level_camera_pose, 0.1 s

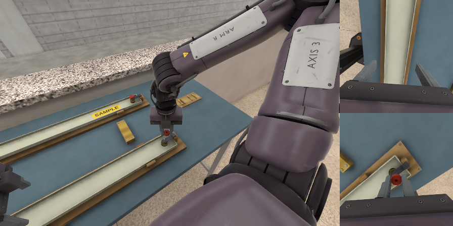R -12 440 334, 0 100 0, 100 0 -1, 24. L -379 411 86, 0 100 0, -56 0 83, 92. Base. Camera 525, 0 70 71, 100 0 0
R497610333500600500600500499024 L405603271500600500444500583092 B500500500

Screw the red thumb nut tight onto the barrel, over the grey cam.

R494611331500600500600500503000
